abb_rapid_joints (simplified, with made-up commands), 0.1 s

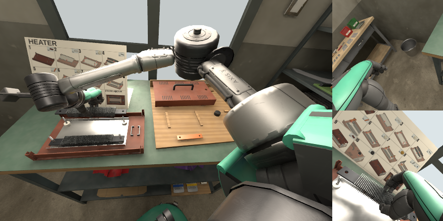R joints 109 17 -106 97 -125 92 -69, 559 -27 102, 12 -8 -99, 87 -48 15, 31, tips 15 23 124, 23 69 125, 6 69 125, -10 42 56, -22 42 51. L joints 88 111 -70 137 68 -75 61, 378 425 166, -1 0 -100, -85 -52 1, 96, tips 15 12 123, 21 -106 124, 4 -106 125, -13 -107 122, -28 -104 102. Torso joints 215. Base. Head -35 37. Camera 140 -49 447, 55 -46 -70, -57 -82 9
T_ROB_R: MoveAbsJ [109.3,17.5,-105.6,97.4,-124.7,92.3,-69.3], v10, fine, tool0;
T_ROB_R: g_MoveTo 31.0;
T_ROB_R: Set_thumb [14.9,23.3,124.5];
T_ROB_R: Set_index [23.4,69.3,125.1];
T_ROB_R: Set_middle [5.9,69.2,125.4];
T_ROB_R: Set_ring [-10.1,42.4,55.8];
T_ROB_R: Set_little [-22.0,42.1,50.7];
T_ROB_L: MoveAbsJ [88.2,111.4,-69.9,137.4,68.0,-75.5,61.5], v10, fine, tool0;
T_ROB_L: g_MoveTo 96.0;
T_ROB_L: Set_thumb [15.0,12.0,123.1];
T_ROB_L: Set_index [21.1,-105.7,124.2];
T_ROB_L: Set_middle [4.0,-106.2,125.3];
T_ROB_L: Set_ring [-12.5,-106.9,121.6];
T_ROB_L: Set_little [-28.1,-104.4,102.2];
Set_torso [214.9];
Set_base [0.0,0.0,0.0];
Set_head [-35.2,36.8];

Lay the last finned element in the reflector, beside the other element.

T_ROB_R: MoveAbsJ [107.5,16.1,-106.8,96.1,-126.5,91.0,-67.7], v150, fine, tool0;
T_ROB_R: g_MoveTo 16.2;
T_ROB_R: Set_thumb [16.9,45.5,118.4];
T_ROB_R: Set_index [22.3,59.1,122.3];
T_ROB_R: Set_middle [6.1,58.1,121.1];
T_ROB_R: Set_ring [-10.6,42.0,56.4];
T_ROB_R: Set_little [-21.5,41.7,51.0];
T_ROB_L: MoveAbsJ [88.3,111.6,-69.9,137.5,68.1,-75.4,61.5], v10, fine, tool0;
Set_base [0.1,0.0,0.0];
